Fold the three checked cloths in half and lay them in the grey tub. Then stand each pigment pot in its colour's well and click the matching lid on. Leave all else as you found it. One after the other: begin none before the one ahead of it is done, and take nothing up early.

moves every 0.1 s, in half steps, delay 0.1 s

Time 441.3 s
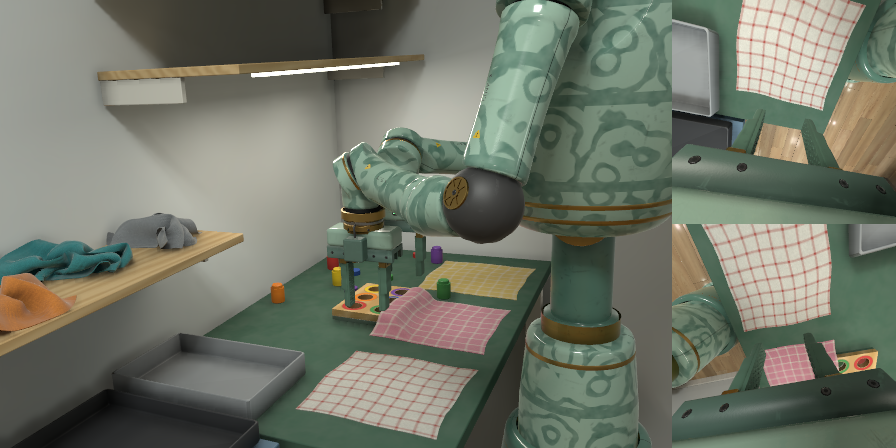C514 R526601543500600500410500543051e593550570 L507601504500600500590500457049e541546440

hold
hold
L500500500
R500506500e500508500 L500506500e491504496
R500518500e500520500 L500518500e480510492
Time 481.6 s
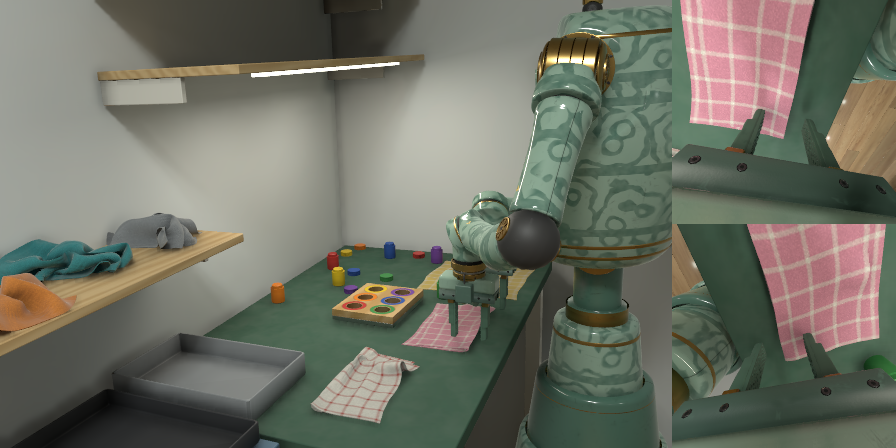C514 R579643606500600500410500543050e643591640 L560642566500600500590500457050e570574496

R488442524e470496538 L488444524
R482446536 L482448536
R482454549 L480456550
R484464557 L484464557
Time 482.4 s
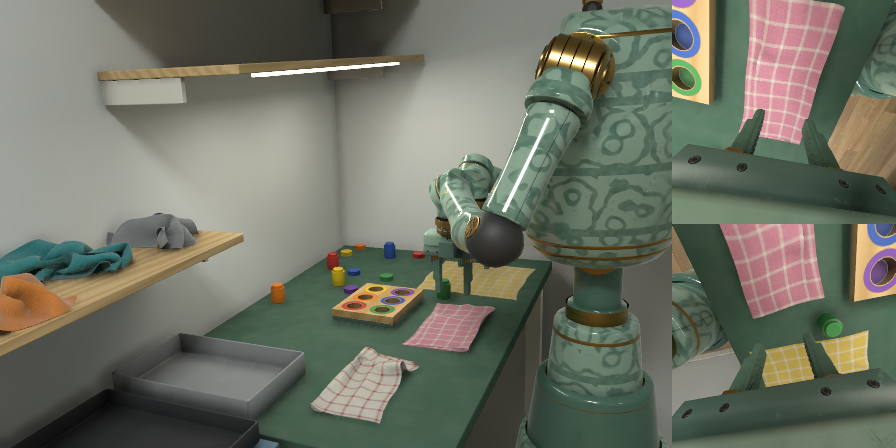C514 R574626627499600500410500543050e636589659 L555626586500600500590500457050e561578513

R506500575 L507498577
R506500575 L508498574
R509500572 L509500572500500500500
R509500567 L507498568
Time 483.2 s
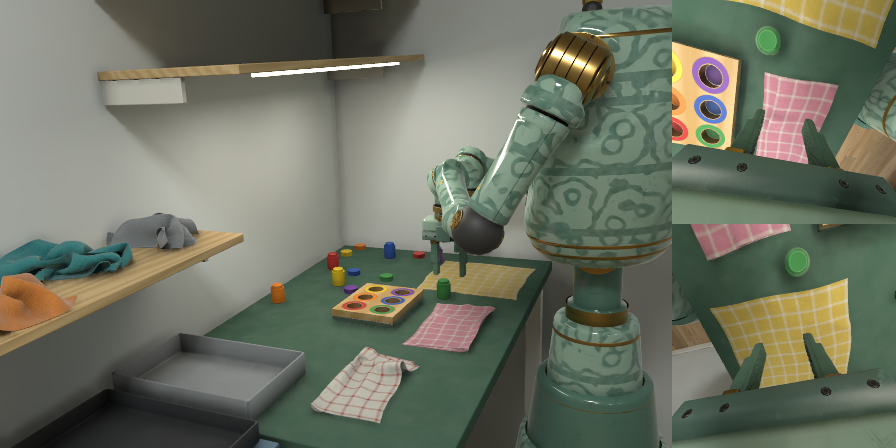C514 R577626653500600500410500543050e645586673 L558626613500600499590500457050e560581542

hold
hold
hold
Re505512470
R499498498e508520440
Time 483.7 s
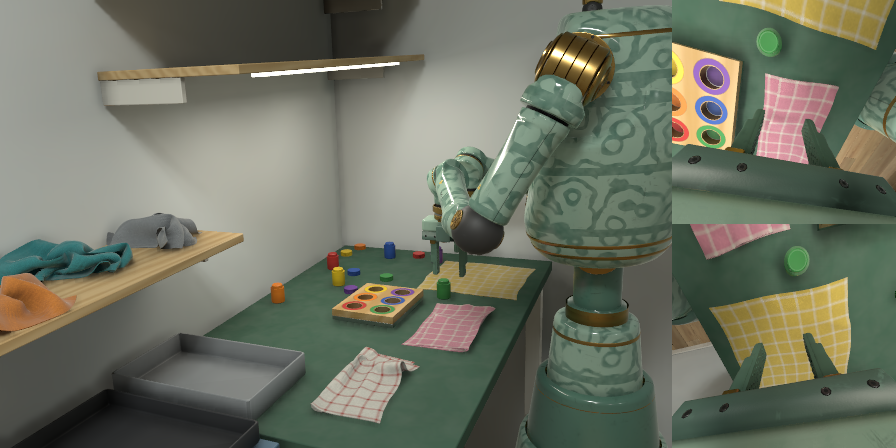C514 R577626654500600500410499543050e645586673 L558626613500600500590500457050e560581542

Re507520429
R499500498500500500500e504516424
R497500499e500514420
Re496510417
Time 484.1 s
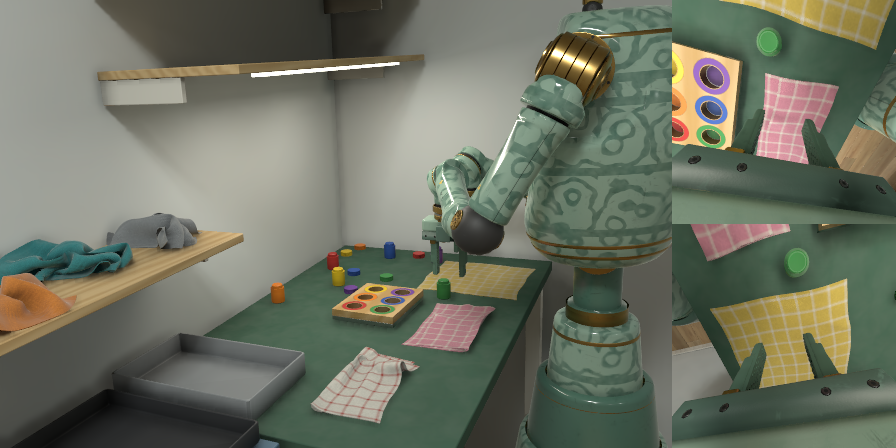C514 R577626653500600499410500543050e646590659 L558626613500600500590500457050e560581542

Re498504438
hold
hold
hold
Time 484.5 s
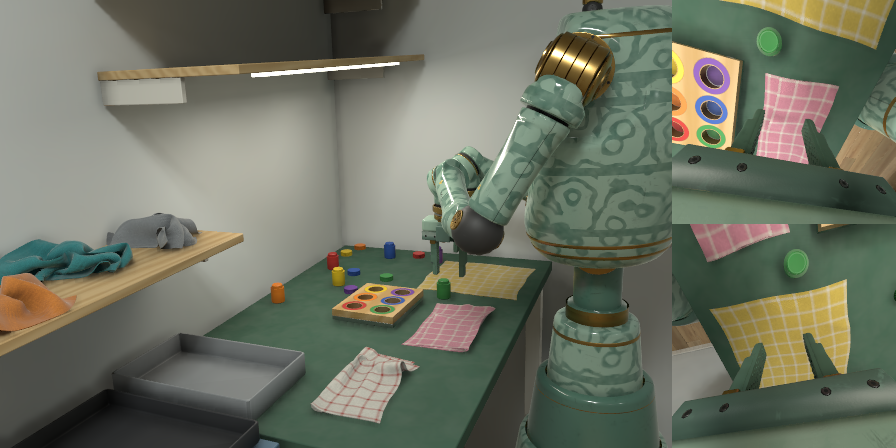C514 R577626653500600500410500543050e646591647 L558626613500600500590500457050e560581542

hold
Le481490498
Le465480497
R504500507 L503500505
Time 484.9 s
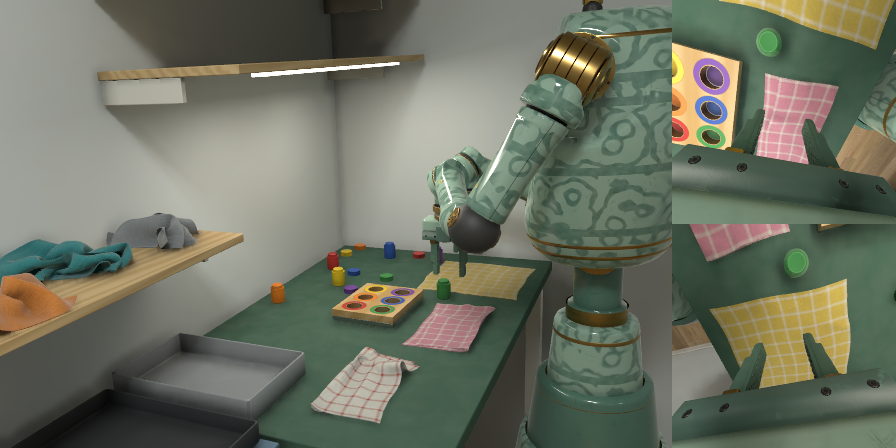C514 R577626653500600500410500543050e646591647 L558626613500600500590500457050e558580542

R508500516 L507500514
R515502530 L516502532
R523506546 L523504551
R530508559 L529506562
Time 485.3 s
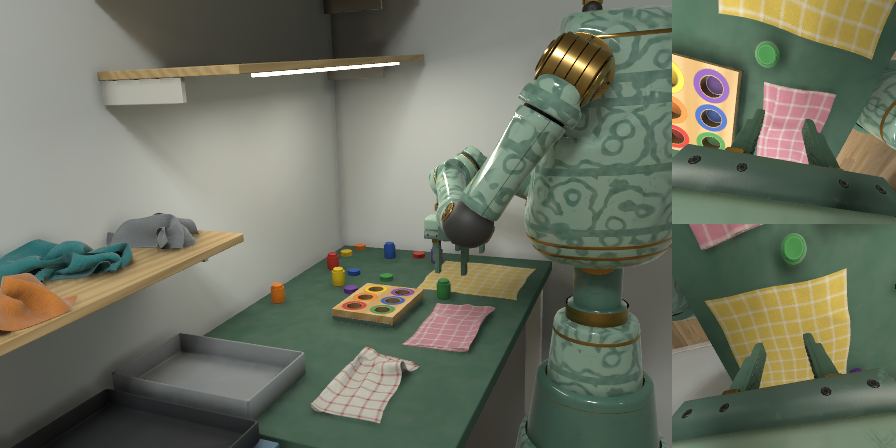C514 R579626658500600500410500543050e647591648 L560626618500600500590500457050e556579545

R531506565 L529506566
R531506565e526498525 L530506568
R531508563e525496523 L531506567
R530510563e522496516 L531510565
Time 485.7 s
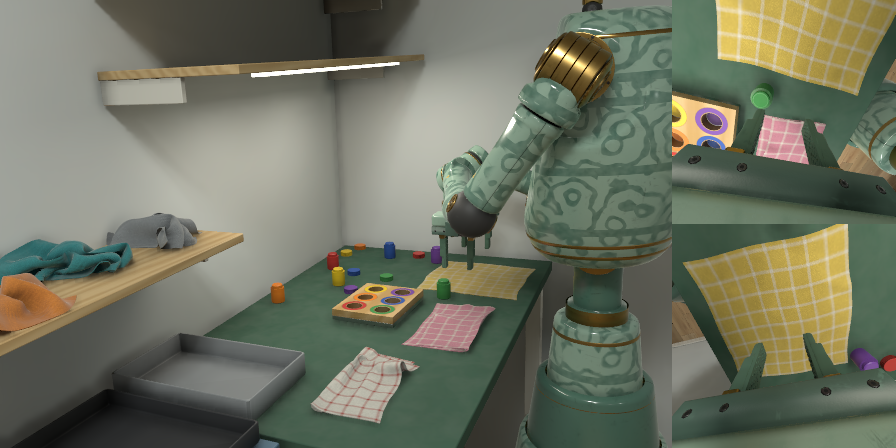C514 R586628672500600500410500543050e653591653 L567628633500600499590499457050e561578560

R529514562e517498512 L528514564
R526522556e513500504 L525520559
R522532547e508502494 L522530549
R517532534e504502489 L519532538503500501500
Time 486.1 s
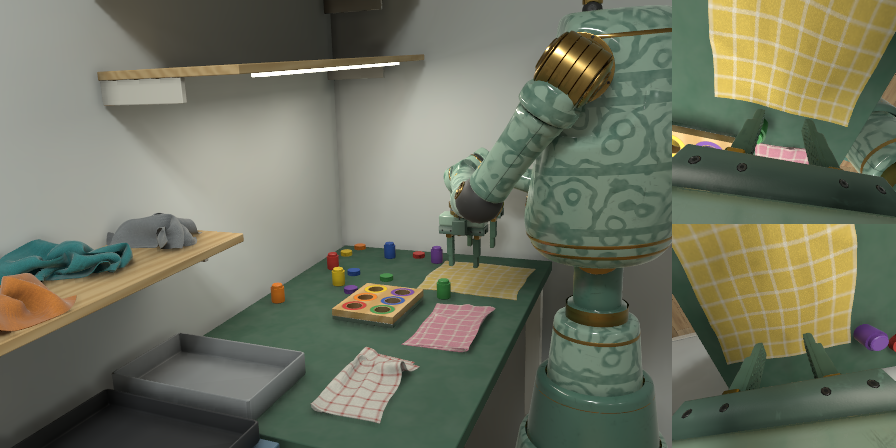C514 R592632685500600500410500543050e656591655 L573632646500600499590499457050e567574573

R511524521501500502500 L509524522e507488523
R505514511 L504512512e497490513
L502504504e497496504
hold
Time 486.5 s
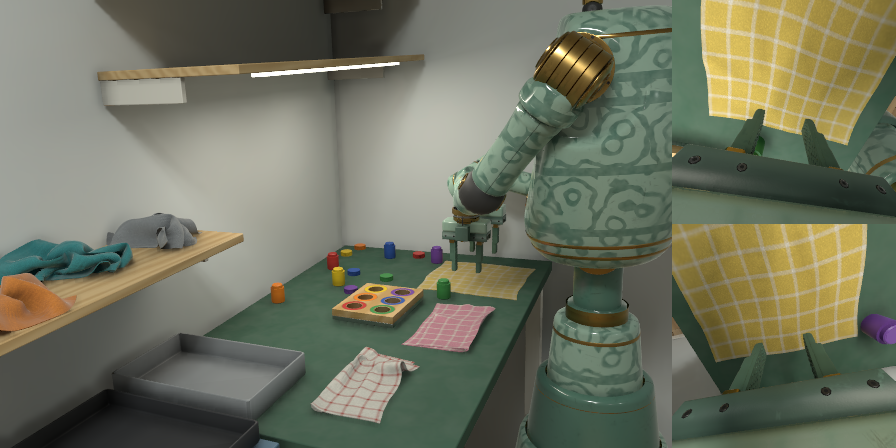C514 R595637690500600500410500543050e656591654 L575637651500600500590500457050e570572580

L499500498
hold
Le489494501
Le476484505
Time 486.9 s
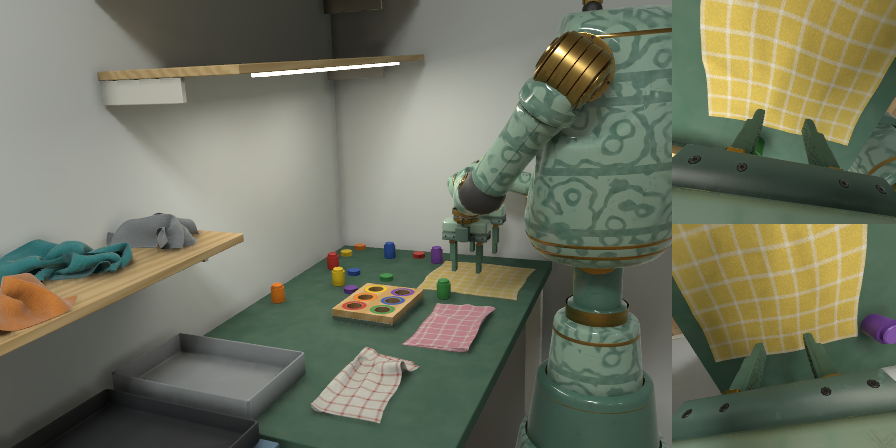C514 R595637690500600500410500543050e656591653 L575637651500600500590500457050e570572580

Le469476509
L500500500500500500500e468472512
R502504499 L500504500e478478509
R502512499 L499512498
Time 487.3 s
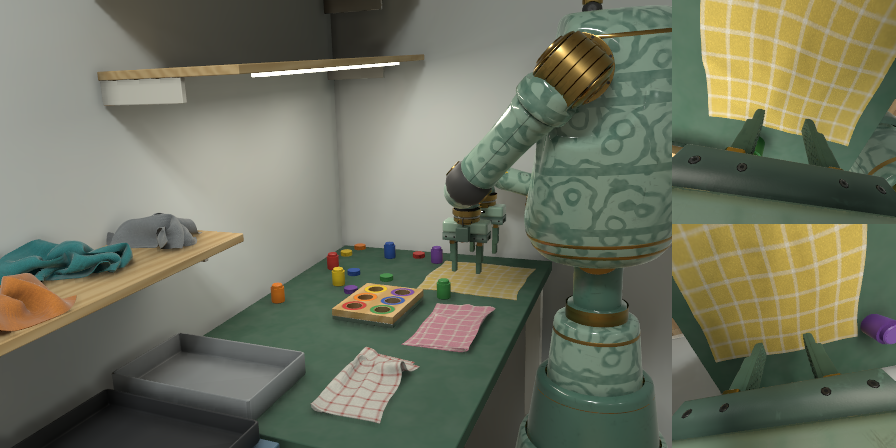C514 R595637690500600500410500543050e656591653 L575637651500600500590500457050e564567581

R504526498 L501522497
R505540497 L504536498
R505540497 L502538499
R504528498 L502526499
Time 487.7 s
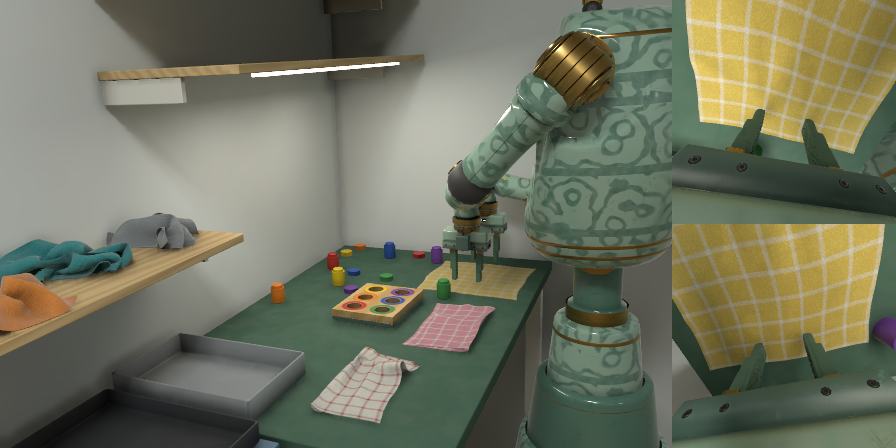C514 R595643689500600500410500543050e655591650 L575642651500600500590500457050e565567582

R502518499 L500516500
R500514500 L500514500
R500510500 L500512500
R500506500 L500506500
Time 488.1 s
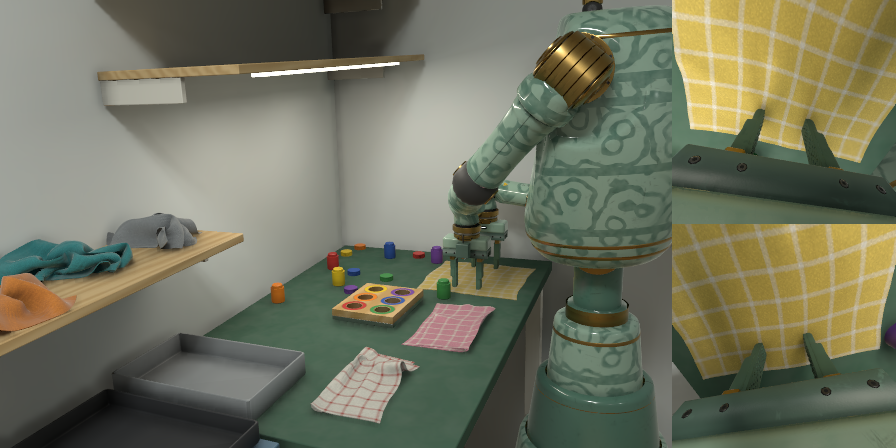C514 R596648689500600500410500543050e654591647 L575647651500600500590500457050e567568583

R500504500 L500504500
hold
hold
R500504500
R500506500
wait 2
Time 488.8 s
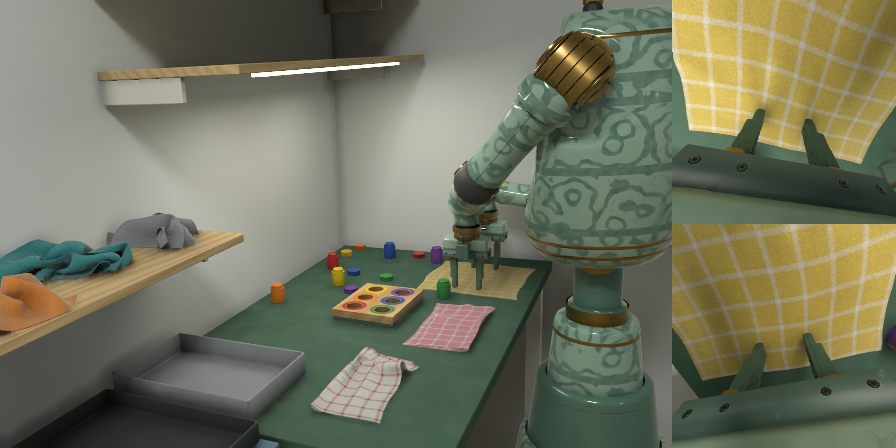C514 R596649689500600500410500543050e654591647 L575648651500600500590500457050e568567584

R500506500500500500494 L500504500501500502494
hold
hold
hold
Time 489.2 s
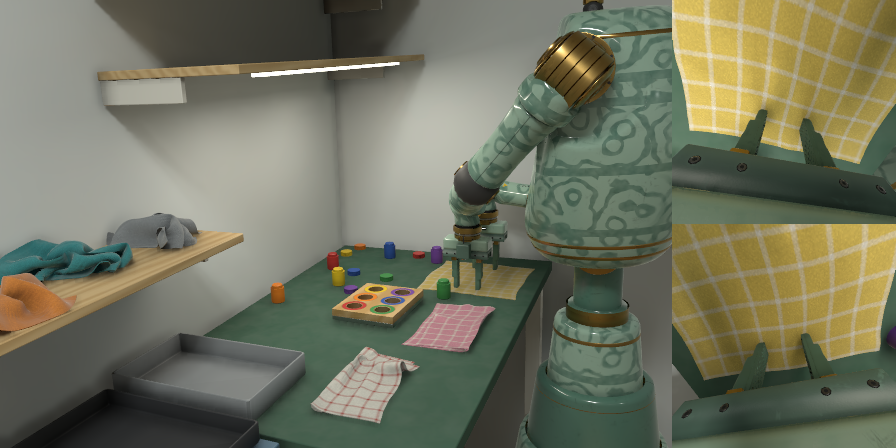C514 R596649689500600500410500543045e653591647 L575648651500600500590500457044e568568584

R500506500500500500493 L498504501500498500493
hold
hold
hold
R500506500501500502493 L497504499501500502494
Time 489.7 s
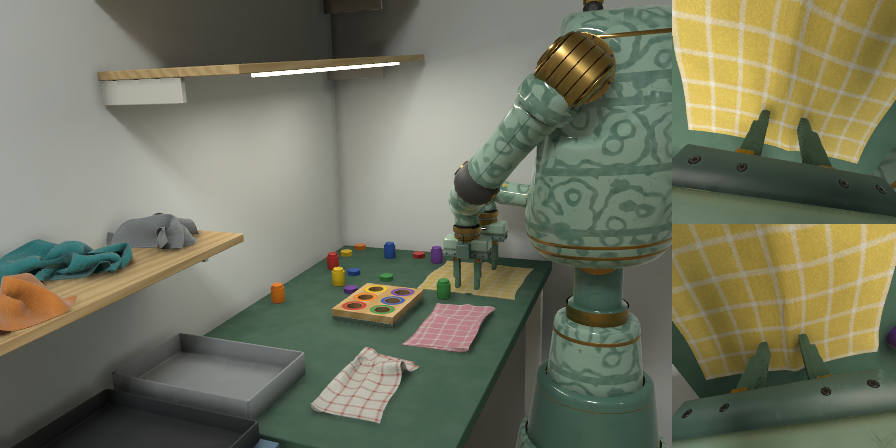C514 R596649689500600500410500543038e653591647 L575648651500600500590500457037e568568584

hold
hold
hold
R498506501498500501494 L497504499500500500494
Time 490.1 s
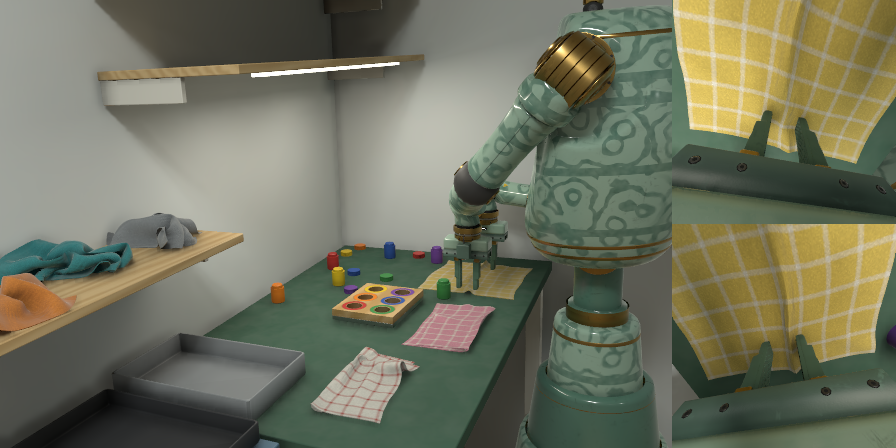C514 R596649689500600500410500543032e654591646 L575648651500600500590500457031e568568583

hold
hold
hold
R498506501500500500493 L497504499498500501494
hold
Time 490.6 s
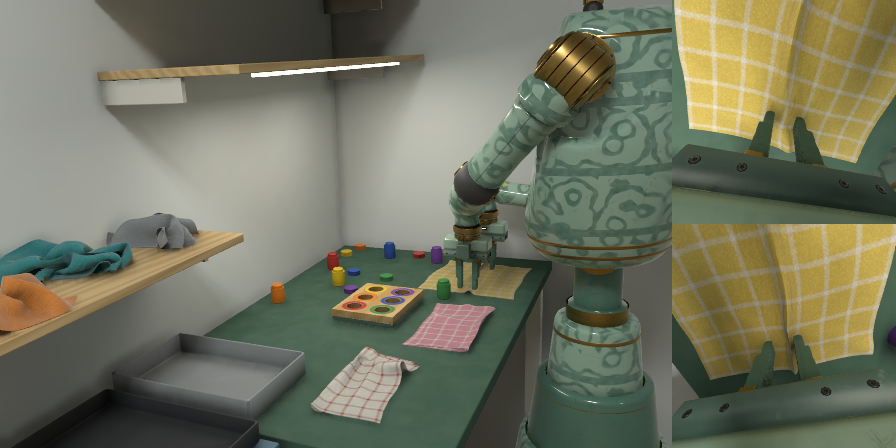C514 R596649689500600500410500543026e654591647 L576648651500600500590500457026e568568583

hold
hold
R498506501501498502494 L497504499501500502493
hold
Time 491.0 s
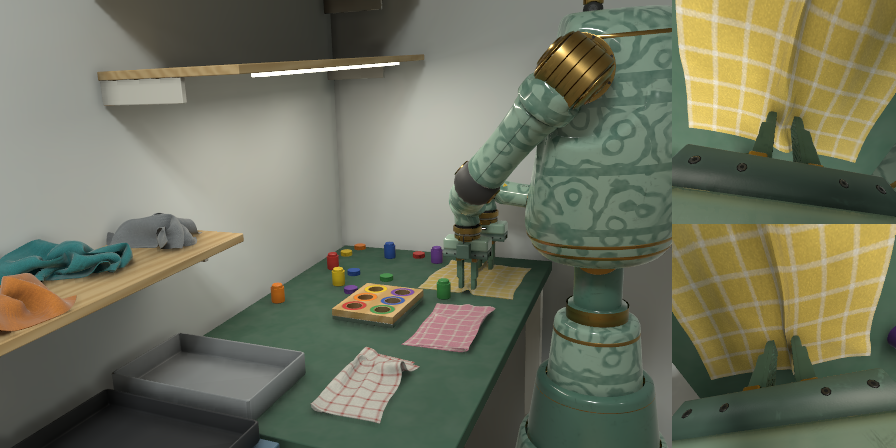C514 R596649689500600500410500543014e653591647 L576648651500600500590500457013e568567584

R498506501500500500500
hold
R498506501500500500493 L497504499500500500493
R498506501500500500493 L497504499500500500493
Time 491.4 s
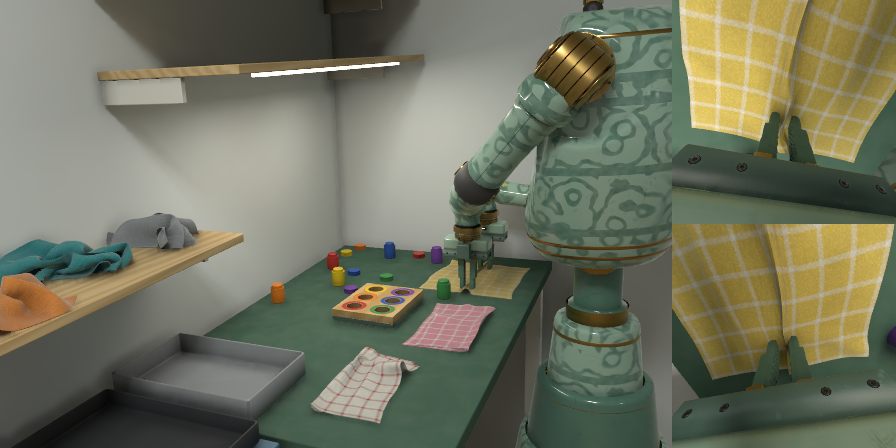C514 R596649689500600500410500543006e653591647 L576648651500600500590500457004e568568584

R501506502500500500495 L497504499500498500495
hold
L497504499498500501500
hold
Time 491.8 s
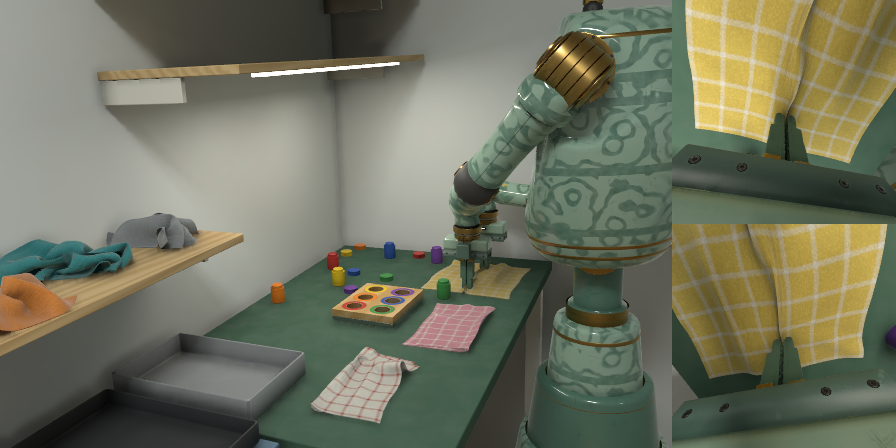C514 R596649689500600500410500543002e653591647 L575648651500600500590500457002e568568583

hold
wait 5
R502498499e507500505 L497498499
R502490499 L496488497
R500474500 L498474496
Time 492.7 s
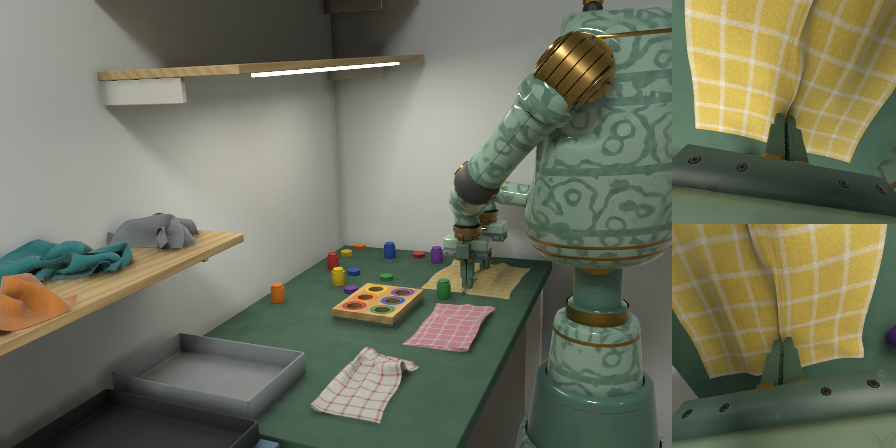C514 R596649689500600500410500543002e654591647 L575648651500600500590500457002e568568584

R500460500 L498462496
R496454502 L496454500
R494456505 L492454502
R490454507 L490454503
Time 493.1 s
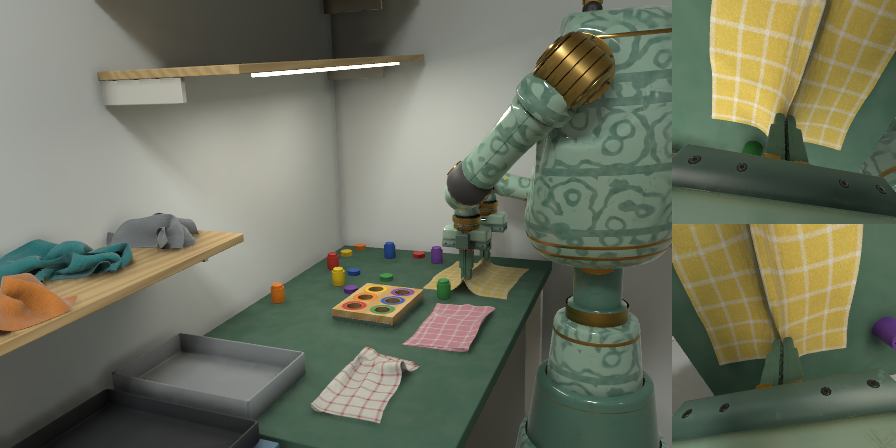C514 R595641689500600500410500543002e655591650 L575640651500600500590500457002e564567582

R486454507 L488456504
R487454509 L488458504e479480504
R485456510 L487456505
R481456512e491490554 L485458505
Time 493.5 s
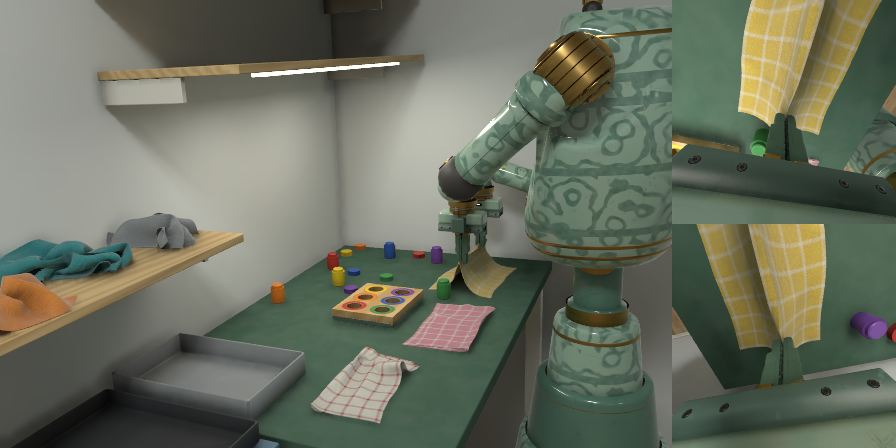C514 R593632690500600500410500543002e655590658 L573631651500600500590500457002e559564581

R479458513e489488555 L483460506
R479460513 L479462508
R479464513 L479466508
R483474511 L485474505
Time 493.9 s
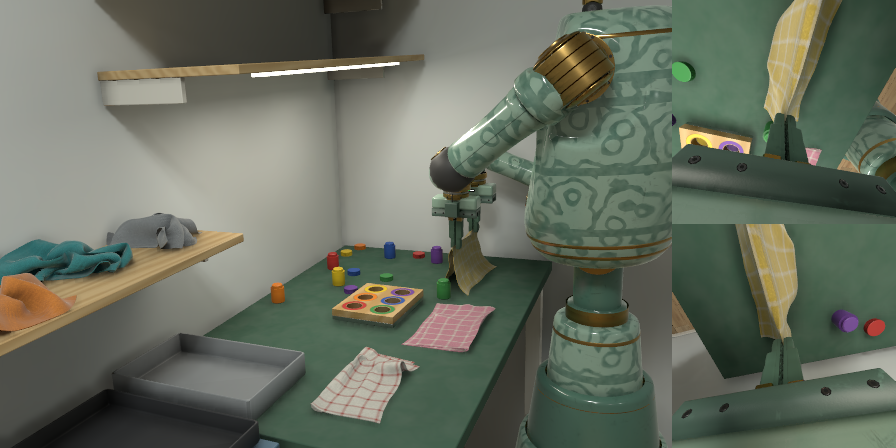C514 R588622693500600500410500543002e652588669 L568621653500600500590500457002e556560582

R488484508 L490484503
R496490504 L496492500
R499496503
hold
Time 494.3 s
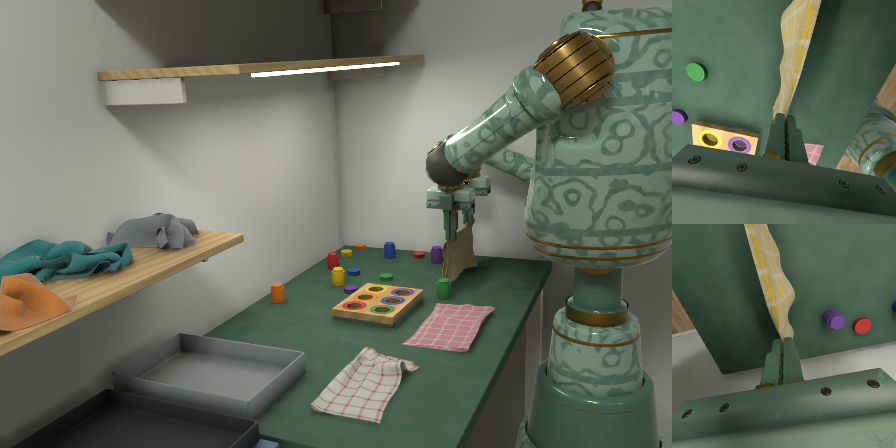C514 R585618694500600500410500543002e650586674 L566617654500600500590500457002e554557583

hold
hold
hold
hold
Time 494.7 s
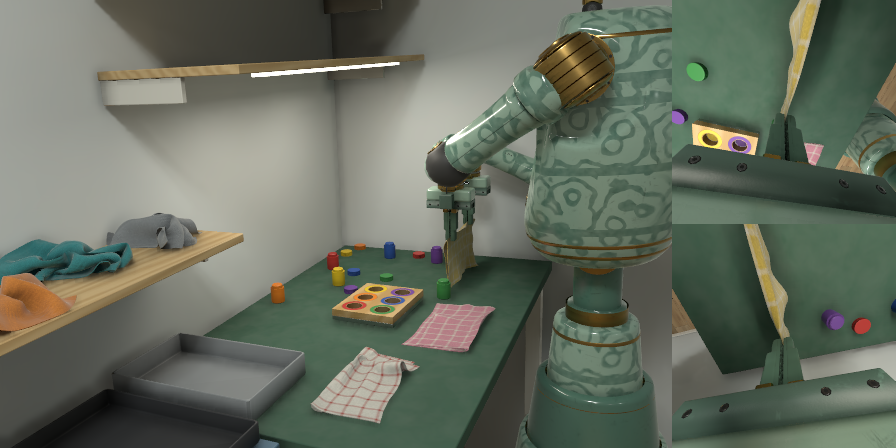C514 R585618694500600500410500543002e650586674 L566617654500600500590500457002e554557583

hold
hold
hold
hold
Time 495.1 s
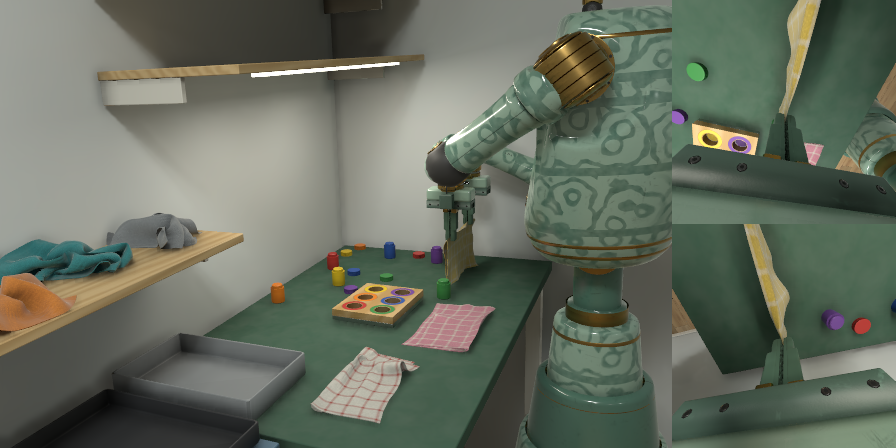C514 R585618694500600500410500543002e650586674 L566617654500600500590500457002e554557583

hold
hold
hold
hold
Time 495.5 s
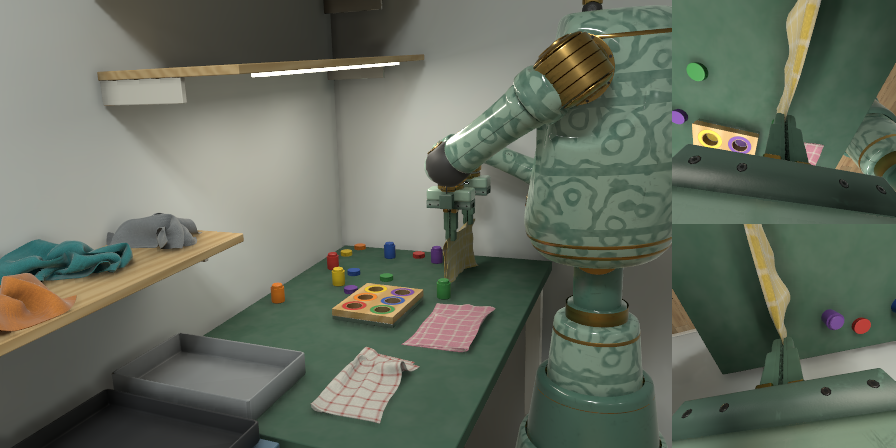C514 R585618694500600500410500543002e650586674 L566617654500600500590500457002e554557583

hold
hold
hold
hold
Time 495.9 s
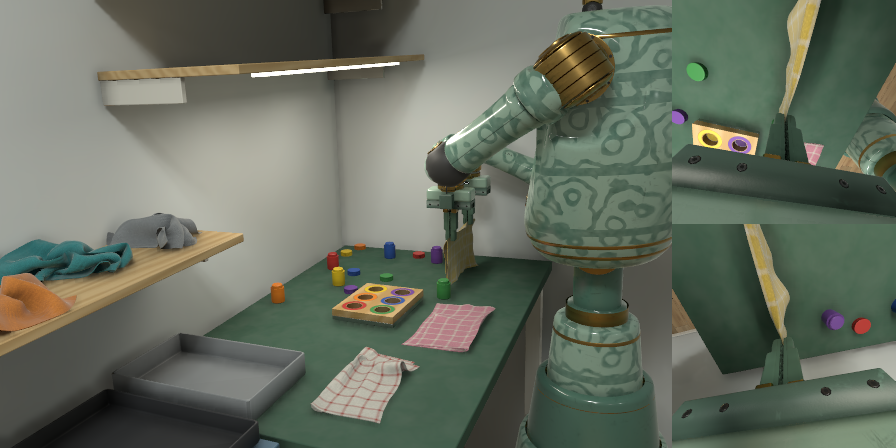C514 R585618694500600500410500543002e650586674 L566617654500600500590500457002e554557583

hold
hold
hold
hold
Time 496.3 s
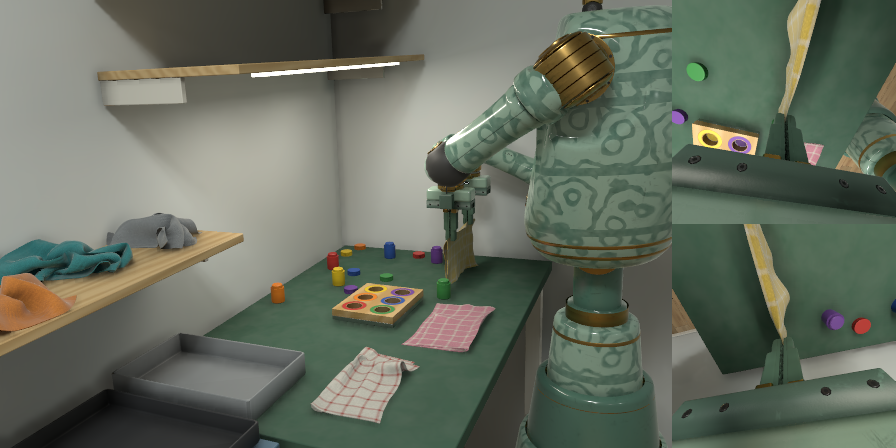C514 R585618694500600500410500543002e650586674 L566617654500600500590500457002e554557583

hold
R504504500 L504504498
R510508497 L509508496
R517512494 L515514490
R522518491 L522520487
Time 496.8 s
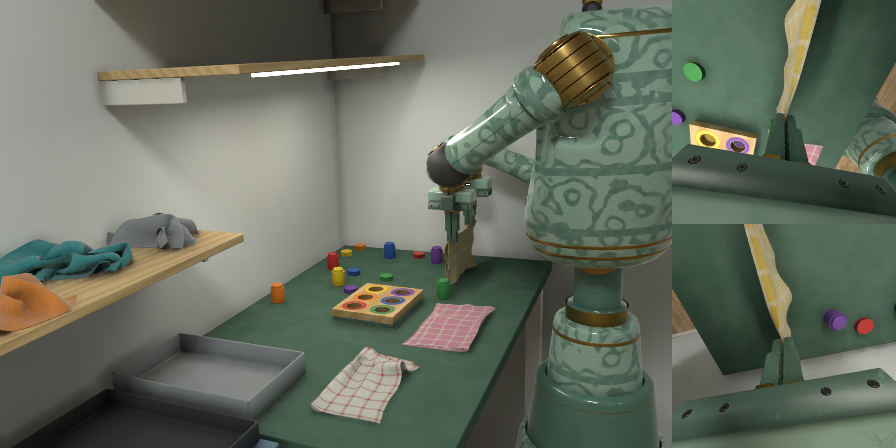C514 R586619694500600500410500543002e651587673 L567618654500600500590500457002e555558583

R524522490 L527524487
R526524489 L527524487
R528522488 L526524485
R528522488 L526524485
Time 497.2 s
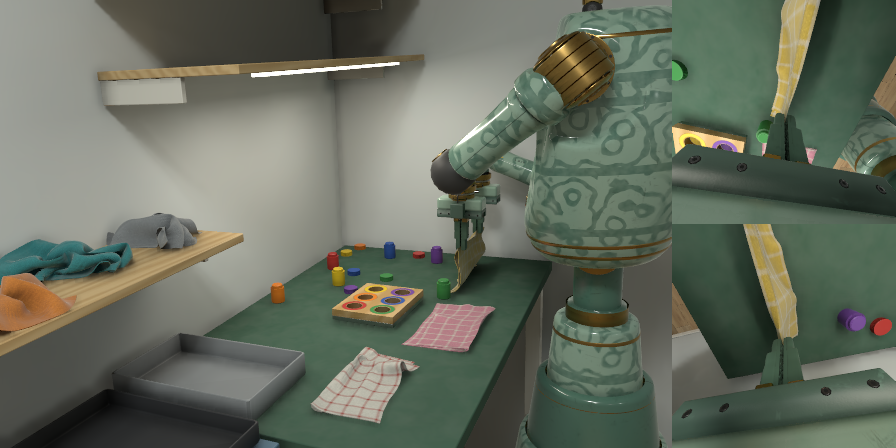C514 R592624691500600500410500543002e655589666 L573623651500600500590500457002e556561582

R526522489 L526524485
R526524489 L529524486
R528524488e525502470 L527526487
R528524488 L526526485
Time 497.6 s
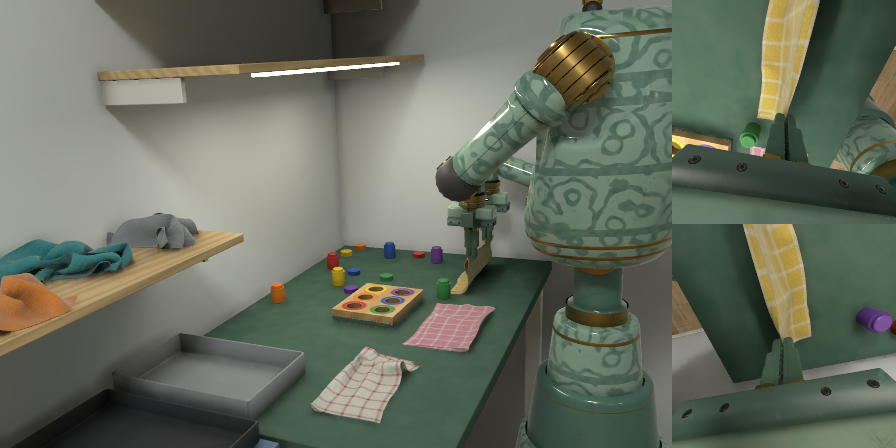C514 R597629689500600500410500543002e660590658 L578628649500600500590500457002e558564580

R525524487 L526526485
R523524488 L524526486
R524526490 L525528487
R522526491 L523528488
